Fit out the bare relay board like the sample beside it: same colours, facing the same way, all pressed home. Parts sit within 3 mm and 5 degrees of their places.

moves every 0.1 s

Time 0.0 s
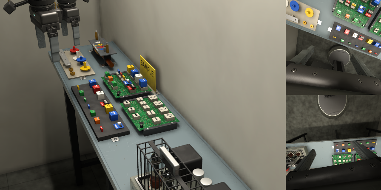C528 R431609516500600500450500587110e429509455 L429635612500600500550500413110e369550620

hold
B502500505
B508500517
B515500534
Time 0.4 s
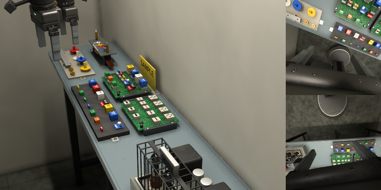C528 R432608519500600501447500585110e430509457 L426634615500600500553500415110e368550621

L500501503 B522501550
R501501505 B526501561
L499502504 B530502567
B531502569
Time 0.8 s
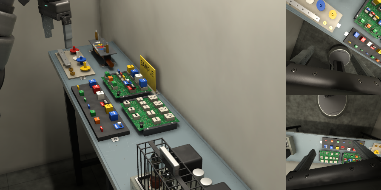C528 R434609543500600500433500574110e442509479 L411635637500600500567500426110e353550630

L498499499 B530502568
B526502559
B522501549
L500499499 B515501533
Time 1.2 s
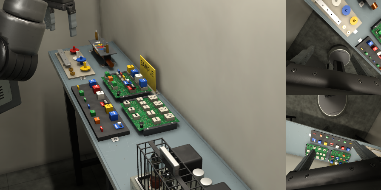C528 R431609564500600500422500562110e451509504 L393635652500600500578500438110e336550636

L501499498 B507500517
L502498497
R501499495 L502498496
hold
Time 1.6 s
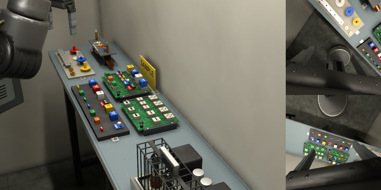C528 R431608564500600500420500561110e452509508 L391634653500600500580500439110e333550637

hold
hold
hold
hold
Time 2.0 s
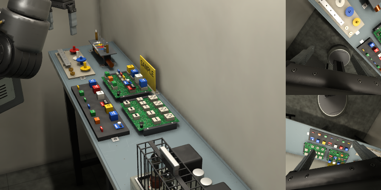C528 R431609565500600500421500561110e452509508 L391635653500600500580500439110e333550637

hold
R501501499500504500500e507504502
R503503500500508500500e514507504
R506505500500514500500e519510506
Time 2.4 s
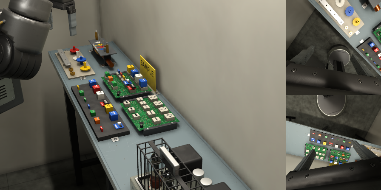C528 R431609565500600500425500566110e454510508 L391634653500600500580500439110e333550637

R509508500500518500460e522512507
R511511499500521500460e521513507
R514513498500521500460
R517515498500521500460
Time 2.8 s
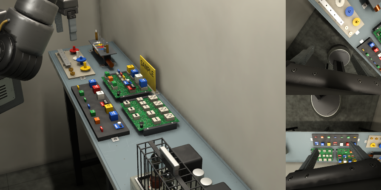C528 R436613564500600500445500584083e462515511 L391635653500600500580500439110e333550637

R518517498500521500460
R519518499500521500464
R519518499500521500500
R519518498500521500500
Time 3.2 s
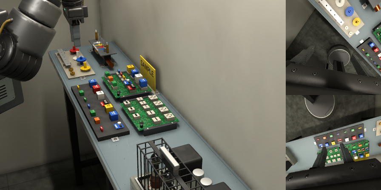C528 R443620564500600500471500596040e468519512 L391635653500600500580500439110e333550637

R519518498500521500500
R520518498500521500500e512510503
R519518499500521499500e517514504
R519518499500521499500e522519503
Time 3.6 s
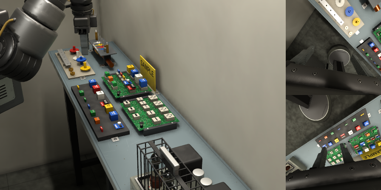C528 R451627563500600500499500600040e474524513 L391634653500600500580500439110e333550637

R519518499500521500500
R520518498500521500500
R520518498500521500500e520519501
R519518498500521500500e523523501
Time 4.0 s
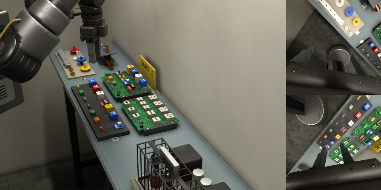C528 R458634562500600500527500596040e482532514 L391634653500600500580500439110e333550637

R519518499500521500500e521522500
R519518498500521499500
R519518498500520499500
R519517498500520499500e519523497
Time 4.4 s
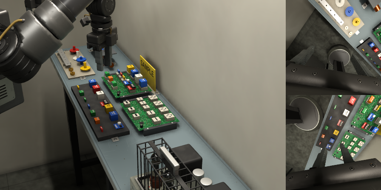C528 R466641562500600500552500585040e489539513 L391635653500600500580500439110e333550637

R519518498500521500500e521526496
R519518499501521500500
R519518499500521500500
R518517499500521500500
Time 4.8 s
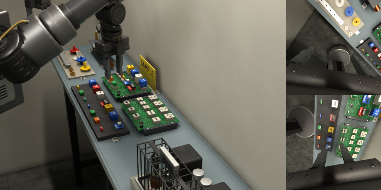C528 R473648561500600500574500568040e496548512 L392635653500600500580500439110e333550637

R515515499500521500500e513519496
R513512499501521500500e513521495
R511510499500520500500e511517496
R508507499500517500500
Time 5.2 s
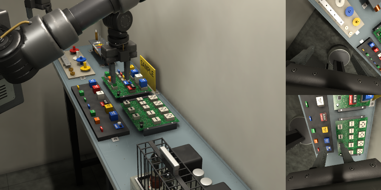C528 R478653560499600500589501545040e501555510 L392635653500600500580500439110e333550637

R505504499500513499500
R501502500500507499500
hold
hold
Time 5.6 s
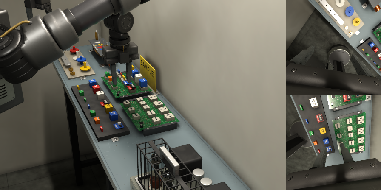C528 R479654560500600500593500537040e501556510 L391635653500600500580500439110e333550637

hold
R497505497
R493511493
R486523487
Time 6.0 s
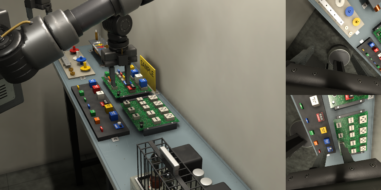C528 R477657559500600500593500537040e502557511 L391635653500600500580500439110e333550637

R482534483
R482543484
R486545487
R492536493
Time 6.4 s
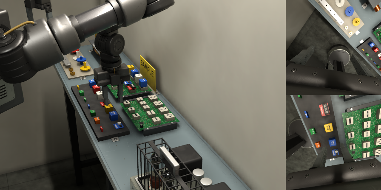C528 R471672553500600500593500537040e504568514 L391635653500600500580500439110e333550637

R497525497
R499512499e500506503
hold
hold
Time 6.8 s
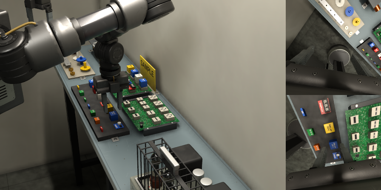C528 R470677553500600500593500537040e504572516 L391635653500600500580500439110e333550637

hold
hold
R501506501e503511500
R501512501e506521498
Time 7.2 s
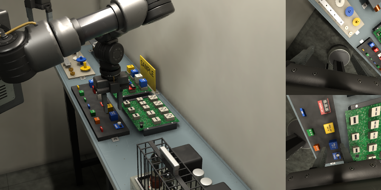C528 R470678553500600500593500537040e504573516 L391634653500600500580500439110e333550637

R501517501
R501516500
R500511501
R499507500
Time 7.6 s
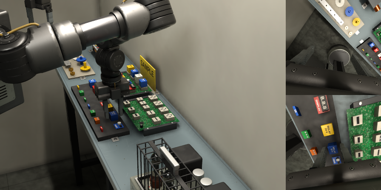C528 R471684553500600500593500537040e505580517 L392635653500600500580500439110e333550637

hold
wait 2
R500500500500500500460
hold
R500500500
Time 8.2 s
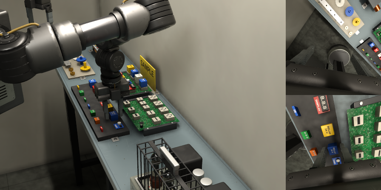C528 R471684553500600500593500537040e505581517 L391635653500600500580500439110e333550637

hold
hold
hold
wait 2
R500493500
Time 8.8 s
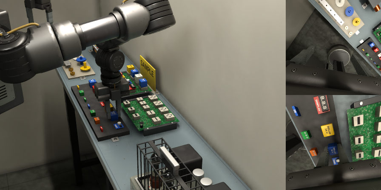C528 R471684553500600500593500537025e505581517 L391635653500600500580500439110e333550637

R500484500
R502469500
R506460499
R519463498
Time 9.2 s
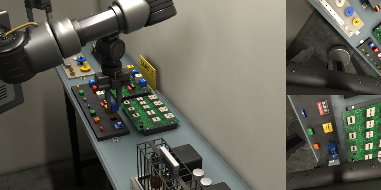C528 R472672553500600500593500537025e505574514 L391635653500600500580500439110e333550637

R533473498
R546487497e510490470
R553495497e510496472
R556500497e509501475
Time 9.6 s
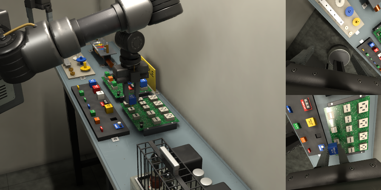C528 R490667552500600500593500537025e509569503 L392634653500600500580500439110e333550637

R556500497e507503480
R556500497e508509480
R554500497e507512485
R548508497
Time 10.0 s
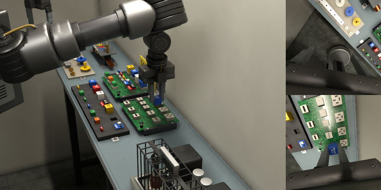C528 R511667550500600500593500537025e511572495 L391635653500600500580500439110e333550637

R538516497
R522520499
R509519500
R501511500
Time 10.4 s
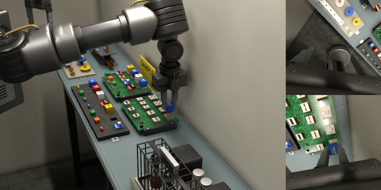C528 R519675550500600500593500537025e512577495 L392635653500600500580500439110e333550637

hold
R499500500
hold
hold
R500502501
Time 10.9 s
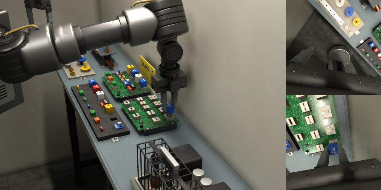C528 R519675550500600500593500537025e512578495 L392635653500600500580500439110e333550637

R500504501
R500505501
R500505500
R500507500
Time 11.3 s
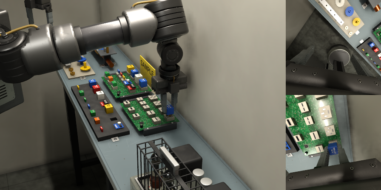C528 R519677550500600500593500537025e512579496 L391635653500600500580500439110e333550637

R500509499
R500513499
R500516499
R500518499
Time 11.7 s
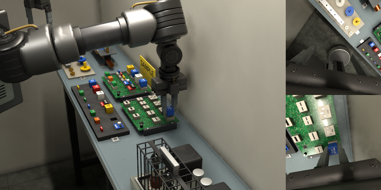C528 R519678550501600500593499537025e513580497 L391634653500600500580500439110e333550637

R500521499
R500522499
R500521499
R500512499
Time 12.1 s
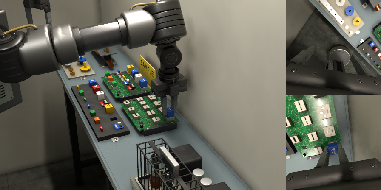C528 R519679550502600500593498537025e513581497 L391634653500600500580500439110e333550637

R500506499
R500502499
R499499499
R499498500
